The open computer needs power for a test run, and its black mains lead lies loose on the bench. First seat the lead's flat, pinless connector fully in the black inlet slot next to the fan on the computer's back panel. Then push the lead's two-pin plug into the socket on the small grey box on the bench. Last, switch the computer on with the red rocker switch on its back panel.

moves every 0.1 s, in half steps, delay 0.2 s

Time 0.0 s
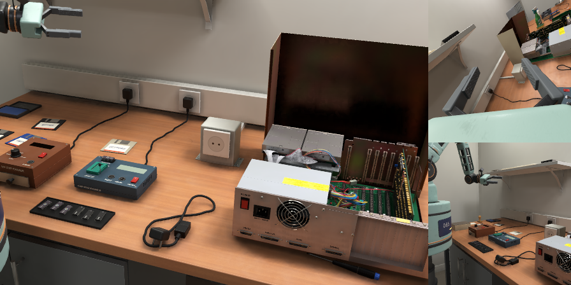C525 R419554541597507522517542411080e362464488

hold
R513514492499504504500
R535534478496510512496
R561560462492518521500
R577578449491524528494
R584590439492528533500
R581594432493530534497
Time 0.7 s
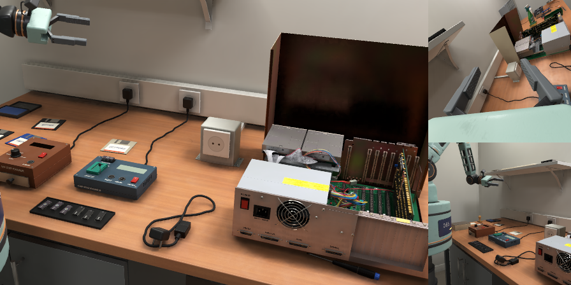C525 R427562536598517513505540408073e367465490

R577594427494532537500
R570592424497530537500
R561590423499530536500
R555588421502530536495
R548584421504532537500
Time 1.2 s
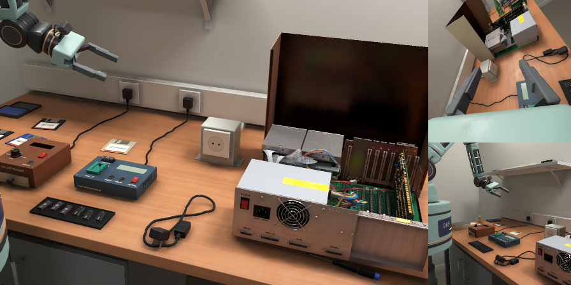C525 R444582520590542491475534409070e380469494

R543582420505532535500
R536580423508532535500
R531578424509532533495
R524574427510532534500
R521570427513532534500
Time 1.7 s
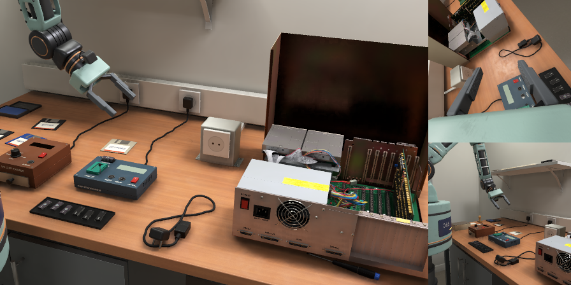C525 R453600504572564473446527420060e394472493

R516566431517532531500
R514564434518532530495
R509562438519532528500
R509558441519532528500
R507554444522534525500
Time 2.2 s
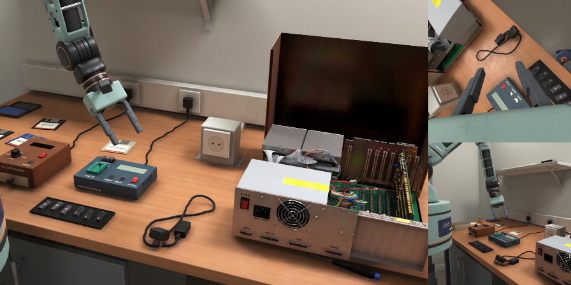C525 R456615489548582468424521439055e409475488

R507550449523534523497
R504548452524534522500
R506546456527534521500
R508542457528534519500
R510540461529534518500
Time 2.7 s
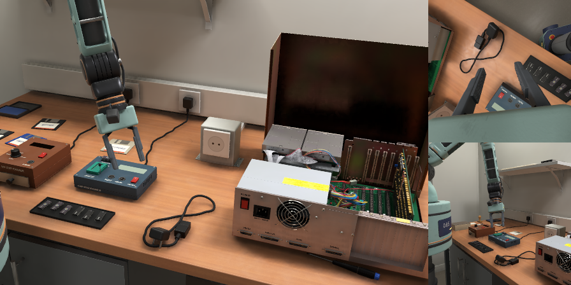C525 R458626478525593473408514463052e424478480

R511538464529534515500
R514536466528534512500
R516532467529534511500
R519530469530534509500
R523530470531536507500
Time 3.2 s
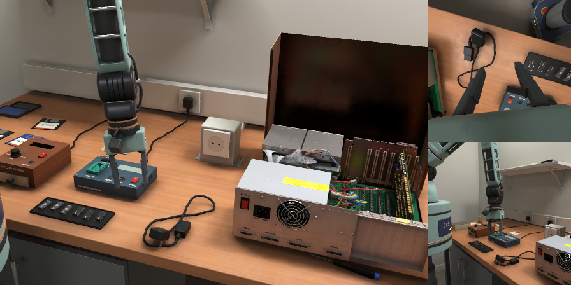C525 R461634470510599489401509490052e438482466

R527528468531536504500
R530528467530536502500
R533526467530536499500
R536526466530536499500
R540524464529536496500
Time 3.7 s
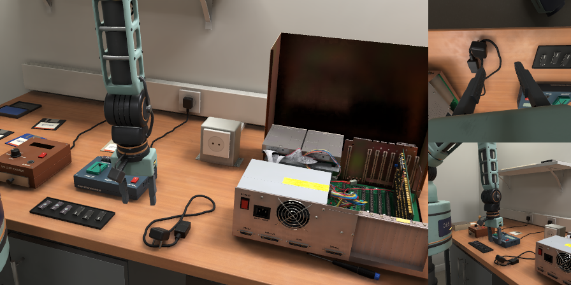C525 R466641464507599510402505518052e448488451

R541522465528534495500
R537520467525530493500
R529514476518524495500
R517508483
R507502493506506499500
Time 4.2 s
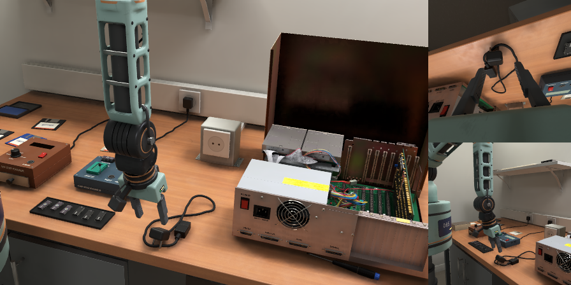C525 R474646457514595527409502542052e455494440

hold
hold
hold
R502518508
R504536515500500500497
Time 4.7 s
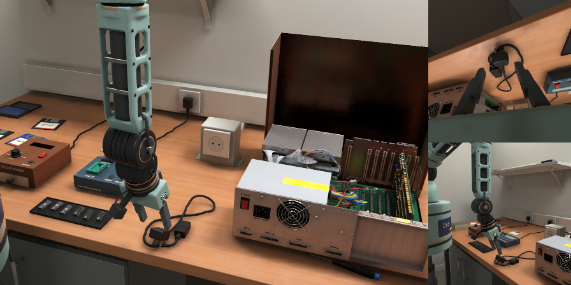C525 R475646456516595529411501545052e455495438

R508554520
R511556520500500500496
R509550516
R508538513
R504524508
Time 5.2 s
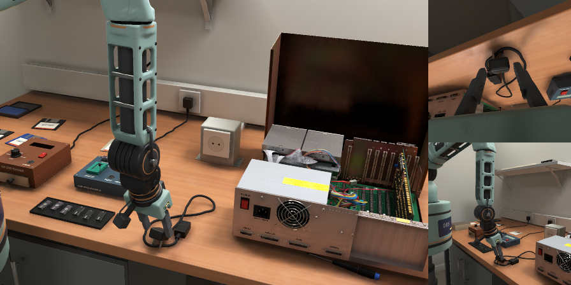C525 R477656459515595529410501544048e460505443

R501510503
hold
R500498500498500499460
R500498500500500500460
R500498500500500500460
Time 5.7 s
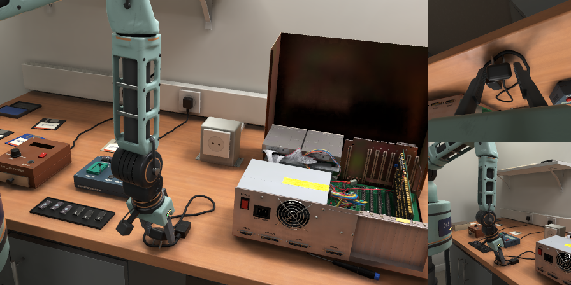C525 R477659460515595529410501545048e460508445

hold
hold
R500500500500500500465
hold
hold
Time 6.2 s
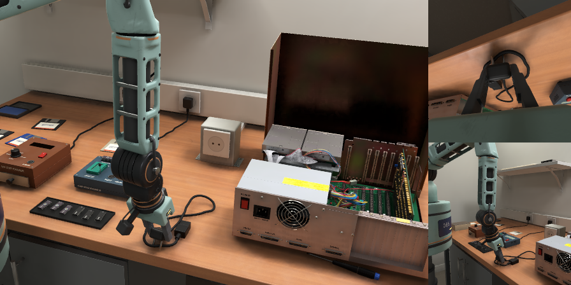C525 R478659460515595529410501545035e460508445

R503480509
R505462521500502500500
R493454531500510500500
R473460535500520500500
R455472537500530500500
R446482536500536500500
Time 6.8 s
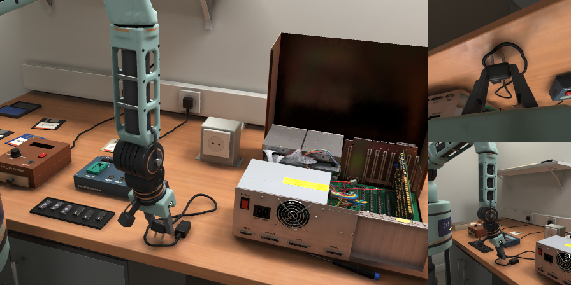C525 R477654464516595528412501547035e457502448

R441494532500540500500
R442504531500540500500e462506600
R442512531500538500500e464516597
R447520527498534499500e468524588
R460530519498526499500e484536562
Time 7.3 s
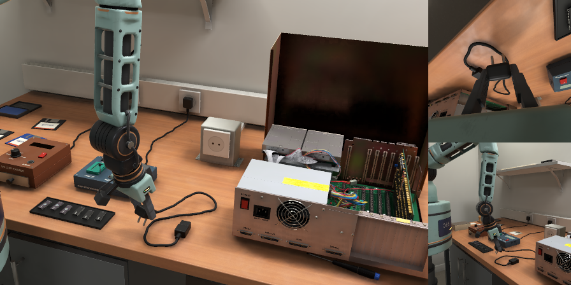C525 R466651471523595523428501569035e449501468

R476540510500516500500e498544542
R491534503e506538519
R497522501e505526511
Re502510504
hold
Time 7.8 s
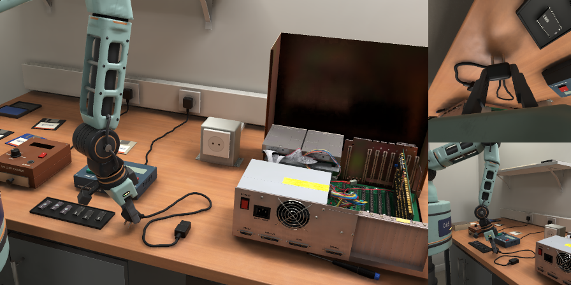C525 R460658474526595519439501579035e448508477

hold
R500500500
hold
R500500500500500500513
hold
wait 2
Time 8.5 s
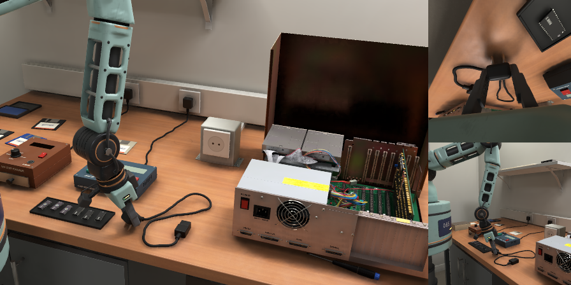C525 R460659474526595519439501579035e448509478

hold
hold
R492472494500498500500
R488446489501494498500
R495428482501486498500
R512434479504478498500
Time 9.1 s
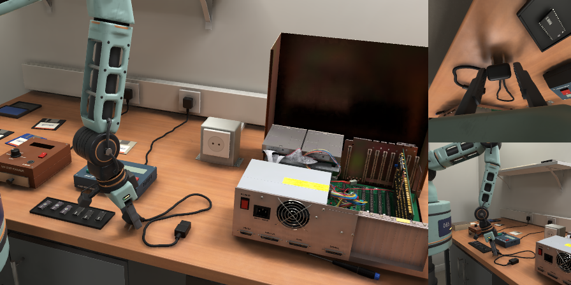C525 R459657474526595519438501579048e447505476

R541458480504468498500
R563482480507460497497
R577500480507456497500
R583508479507456497500
R584514481507456497500
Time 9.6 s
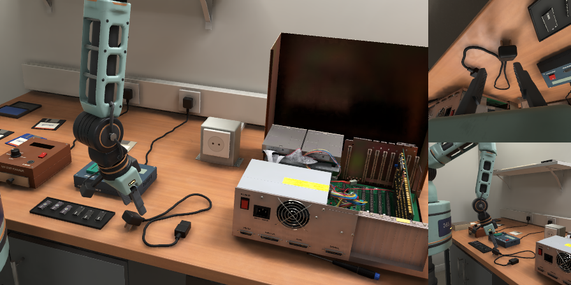C525 R465647470523593527424500565048e451497460

R583518479508456496500
R578518479508458496500
R568516479505464496500
R545510488504476498500
R523506494
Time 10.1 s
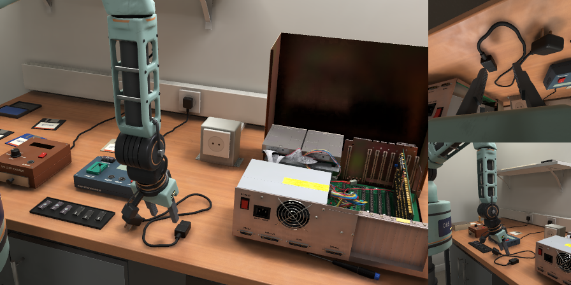C525 R483650466515591538407499537045e460503435

hold
hold
hold
R505524511500500500496
R507546522498498499495
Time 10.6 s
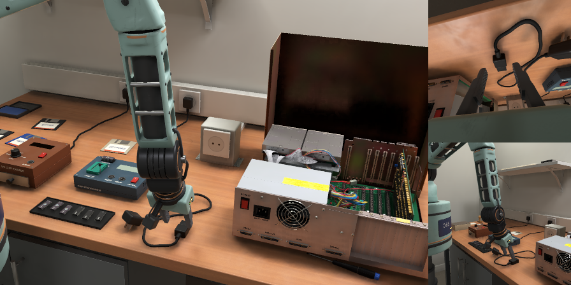C525 R487652464512591540405500530045e461505431

R508562527
R507556525
R504536515
hold
hold
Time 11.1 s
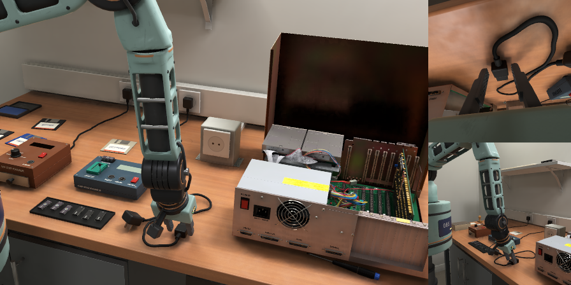C525 R489662469512591540404500529040e464514435

R498498499500500500460
hold
hold
hold
hold
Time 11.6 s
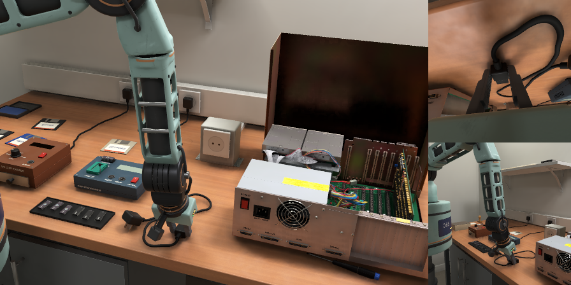C525 R489662469512591540404500529027e464515435

hold
R502472487
R507446469
R520420446500502500500
R538416431e475432463
R561426426e478448487
R583440426e486470510
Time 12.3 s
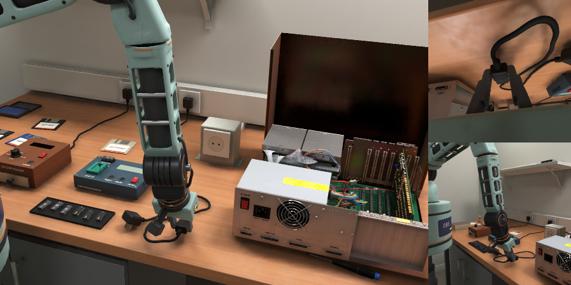C525 R491653463513591540404500529026e461505429

R598458432e498498520
R613470439e508520523
R621482455
R623490473
R610496503
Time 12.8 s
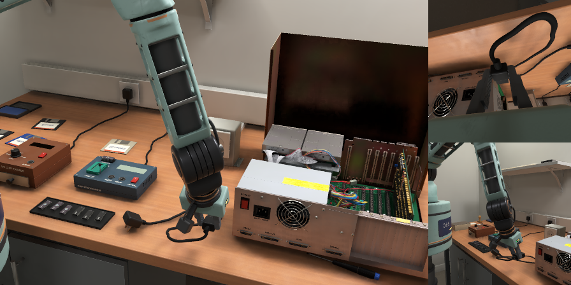C525 R510643449512591540404500529026e461505432

R588498524
R554498530
R527498521501502498500
R509500508
hold
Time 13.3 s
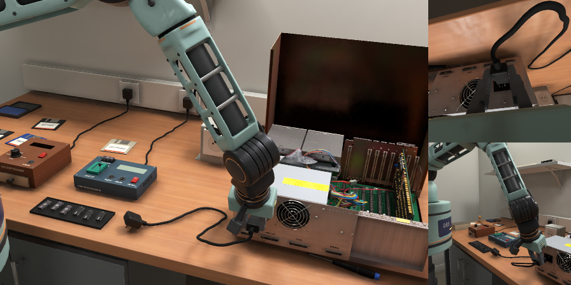C525 R530642450512591539404500529026e464514439

hold
hold
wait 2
R502498508
R505498518
R506500523
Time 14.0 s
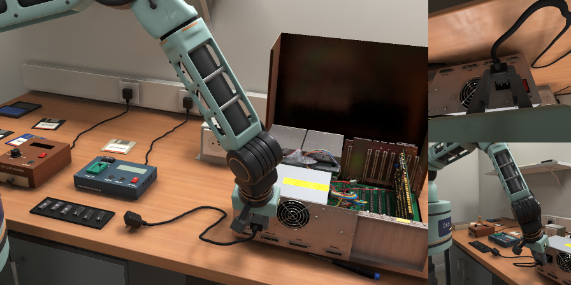C525 R530642451513591540405500530026e464514439

R506500523
R507500522498500499500
R507500525
R509500528
R508500527
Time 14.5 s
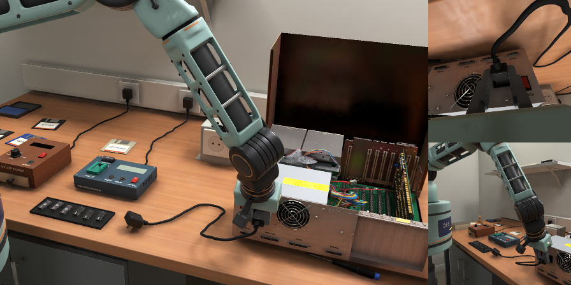C525 R532642456513591539405501530026e464515442

R506498519
hold
R502498508
hold
hold
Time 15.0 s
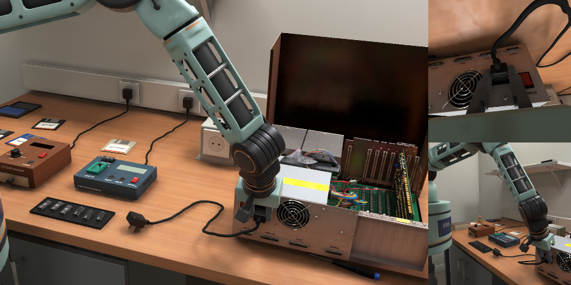C525 R533642459513591539405501530026e464516444

R501498506
R499498502502500501512
hold
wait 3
R500500500
hold
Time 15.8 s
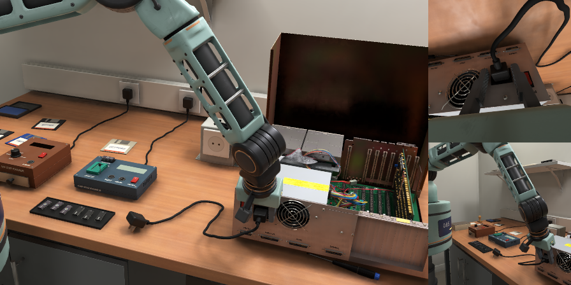C525 R533642459512591539405500530039e464516444

hold
hold
hold
hold
hold
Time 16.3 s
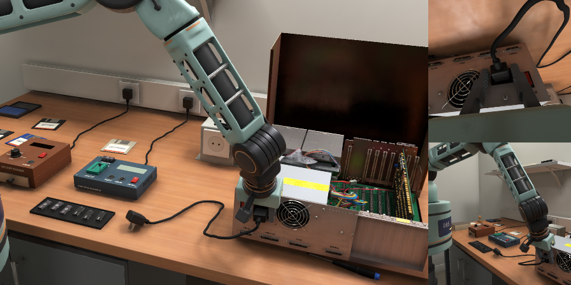C525 R533642459512591539405500530039e464516444

hold
hold
hold
hold
hold
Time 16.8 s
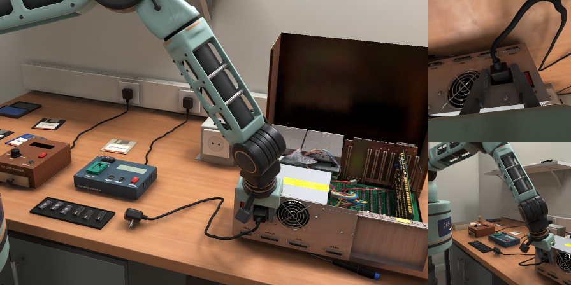C525 R533642459512591539405500530039e464516444

R490472486498502499508
R477448474495506497509
R448428466491516492500e462394488
R416434471488524489510
R391448485486528488500
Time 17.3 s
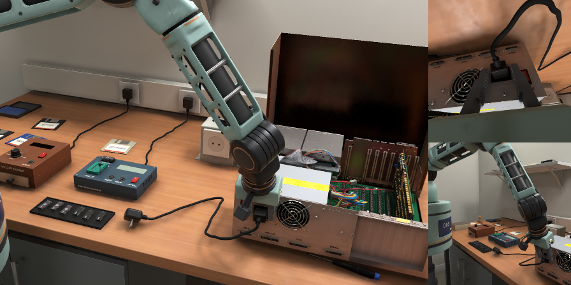C525 R531637456514591538405502532039e461508444

R382464498486528488500
R395480507489522492500
R415490509492516494500e472452471
R433496512493512495500e476470517
R438500515495510497503e473480564
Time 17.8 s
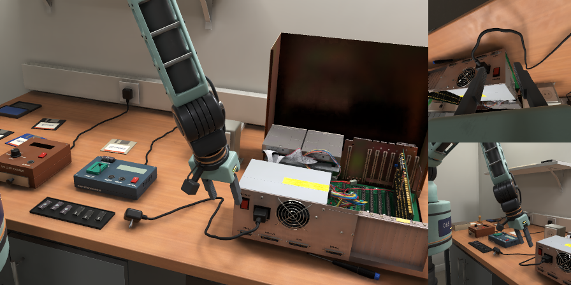C525 R509628455528592525414513549049e450487437

R432502521493512495503e465486610
R425502524493514493503e458490624
R416504529494516491500e451494627
R404508536492518490500e445500628
R392514540491522489500e432512643
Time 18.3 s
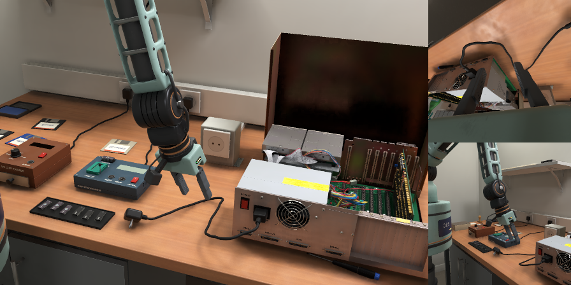C525 R495628459534592519419518555052e443483457

R386520545490524486500
R384526548490524486500
R387530551491526484500
R391536551491526482500
R400546550490530479500
